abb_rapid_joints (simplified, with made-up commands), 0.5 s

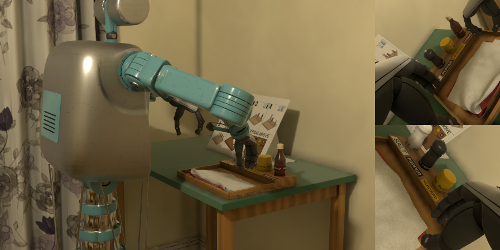R joints 59 70 -77 127 37 -52 51, 434 -249 867, 1 0 -100, 94 33 1, 31, tips 15 24 125, 21 70 125, 4 70 125. L joints 75 14 -83 132 36 -105 85, 352 -20 961, 0 0 -100, -94 33 0, 55, tips 15 -12 124, 21 -82 125, 4 -82 125. Torso joints 301. Base. Camera -596 -1510 1294, 53 83 -17, 84 -54 -1
T_ROB_R: MoveAbsJ [59.4,70.2,-77.4,127.3,36.5,-51.7,51.1], v10, fine, tool0;
T_ROB_R: g_MoveTo 31.1;
T_ROB_R: Set_thumb [15.0,24.0,124.6];
T_ROB_R: Set_index [20.8,70.0,125.3];
T_ROB_R: Set_middle [4.0,70.2,125.4];
T_ROB_L: MoveAbsJ [75.5,14.2,-83.0,132.3,36.2,-105.2,84.9], v10, fine, tool0;
T_ROB_L: g_MoveTo 54.8;
T_ROB_L: Set_thumb [14.8,-12.1,124.4];
T_ROB_L: Set_index [20.9,-81.9,125.1];
T_ROB_L: Set_middle [4.1,-82.1,125.4];
Set_torso [300.8];
Set_base [0.0,0.0,0.0];

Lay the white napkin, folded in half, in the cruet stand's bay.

T_ROB_R: MoveAbsJ [55.0,67.3,-78.6,119.5,31.3,-44.8,50.5], v100, fine, tool0;
T_ROB_R: g_MoveTo 19.2;
T_ROB_R: Set_thumb [15.3,32.7,122.8];
T_ROB_R: Set_index [20.7,63.0,124.4];
T_ROB_R: Set_middle [4.0,65.6,124.8];
T_ROB_L: g_MoveTo 54.9;
T_ROB_L: Set_thumb [14.9,-12.6,124.4];
T_ROB_L: Set_index [20.9,-81.7,125.0];
T_ROB_L: Set_middle [4.2,-81.7,125.3];
Set_base [0.1,-0.1,0.0];
